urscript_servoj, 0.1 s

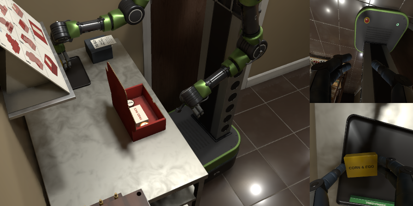R joints 6 28 67 -38 -84 -106, 645 -344 890, 0 0 -100, -18 98 0, 67, tips 0 -43 145, 12 42 147, -12 42 147. L joints -1 -26 96 39 -91 94, 173 152 720, -41 2 -91, 2 -100 -3, 43, tips 0 31 146, 12 -29 146, -12 -30 147. Torso joints 691. Base. Camera 951 1010 2013, -36 -57 -74, -84 54 0
servoj([0.0970, 0.4897, 1.1743, -0.6700, -1.4682, -1.8466]) # right
rq_move(119) # right
set_thumb([0.000, -0.043, 0.145]) # right
set_index([0.012, 0.042, 0.147]) # right
set_middle([-0.012, 0.042, 0.147]) # right
servoj([-0.0107, -0.4477, 1.6679, 0.6839, -1.5927, 1.6459]) # left
rq_move(168) # left
set_thumb([0.000, 0.031, 0.146]) # left
set_index([0.012, -0.029, 0.146]) # left
set_middle([-0.012, -0.030, 0.147]) # left
set_torso([0.691])
set_base([0.000, 0.000, 0.0000])

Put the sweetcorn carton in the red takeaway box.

servoj([0.0971, 0.4880, 1.1831, -0.6698, -1.4736, -1.8512]) # right
rq_move(153) # right
set_thumb([0.000, -0.027, 0.143]) # right
set_index([0.012, 0.031, 0.146]) # right
set_middle([-0.012, 0.031, 0.146]) # right
rq_move(167) # left
set_thumb([0.000, 0.030, 0.145]) # left
set_index([0.012, -0.030, 0.146]) # left
set_middle([-0.012, -0.030, 0.146]) # left
set_base([0.000, 0.000, -0.0001])
